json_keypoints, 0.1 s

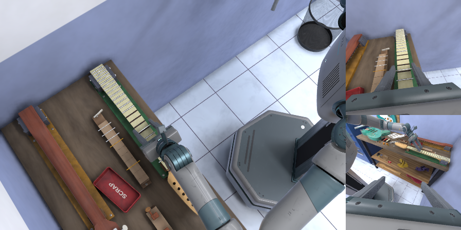R 394 -251 280, 15 73 -67, 96 -28 -9, 128. L 689 233 83, 59 -49 -64, -64 -77 0, 57. Base. Camera 495 630 1318, 8 -35 -93, -98 -22 0
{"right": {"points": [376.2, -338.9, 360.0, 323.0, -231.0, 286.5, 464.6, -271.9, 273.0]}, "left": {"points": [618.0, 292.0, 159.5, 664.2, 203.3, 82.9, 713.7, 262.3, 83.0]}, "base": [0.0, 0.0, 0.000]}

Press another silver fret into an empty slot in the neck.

{"right": {"points": [376.1, -338.9, 360.1, 323.0, -231.0, 286.4, 464.6, -272.0, 273.0]}, "left": {"points": [619.2, 291.8, 145.1, 668.7, 206.9, 68.5, 711.7, 258.4, 68.6]}, "base": [0.0, 0.1, 0.000]}
